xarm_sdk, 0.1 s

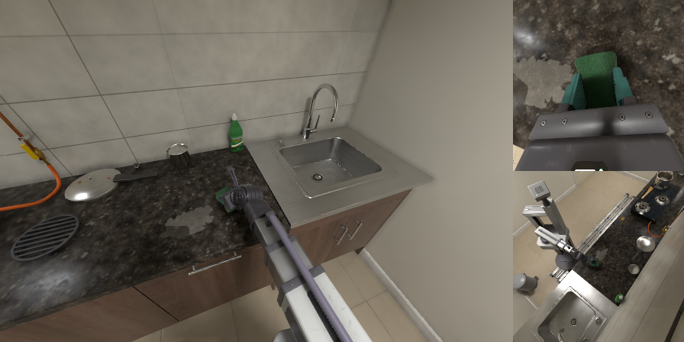R 349 587 967, 17 75 -63, 98 -22 0, 44. Base. Camera 25 219 1503, 63 44 -64, 57 -82 0
arm.set_servo_cartesian([349.1, 586.9, 966.6, 179.8, -50.7, 77.5])
arm.set_gripper_position(401)
base.move(0.0, 0.0, 0.0)

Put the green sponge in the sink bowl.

arm.set_servo_cartesian([348.9, 586.7, 966.5, 179.5, -51.0, 77.7])
arm.set_gripper_position(388)
